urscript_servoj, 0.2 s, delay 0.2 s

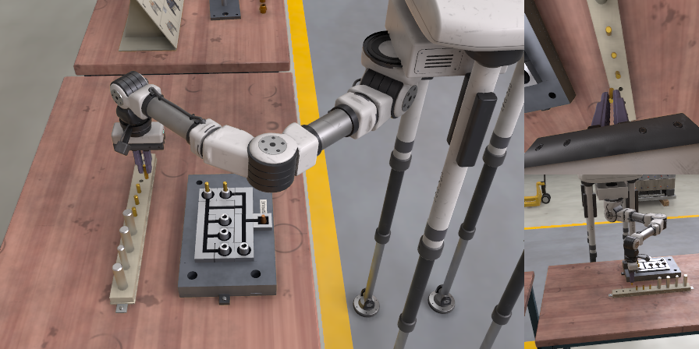R joints -46 92 88 91 -92 -92 48, 796 5 931, 1 0 -100, 100 -5 1, 8. Torso joints 642. Base. Camera 582 1038 1895, -4 -71 -70, -100 7 -1
servoj([-0.8021, 1.6132, 1.5308, 1.5844, -1.6093, -1.6062, 0.8329])
rq_move(237)
set_torso([0.642])
set_base([0.000, 0.000, 0.0000])

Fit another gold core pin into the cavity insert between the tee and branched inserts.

servoj([-1.1311, 1.6377, 1.4490, 1.9000, -1.6734, -1.6599, 0.8388])
rq_move(255)
set_torso([0.640])
